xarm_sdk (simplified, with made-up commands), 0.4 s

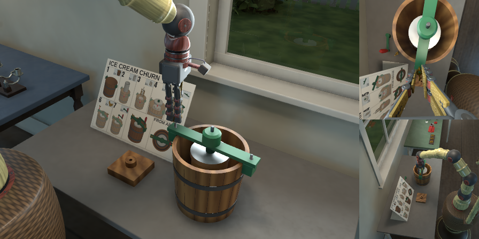R 484 -312 286, 0 1 -100, -99 -12 0, 15. Base. Camera -210 -704 809, 73 40 -56, 49 -87 2
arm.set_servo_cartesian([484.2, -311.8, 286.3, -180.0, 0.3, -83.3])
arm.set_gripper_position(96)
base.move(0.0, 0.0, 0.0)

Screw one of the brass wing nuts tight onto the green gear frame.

arm.set_servo_cartesian([485.2, -312.3, 271.9, -179.6, 0.5, -83.3])
arm.set_gripper_position(0)
base.move(0.0, 0.2, 0.0)
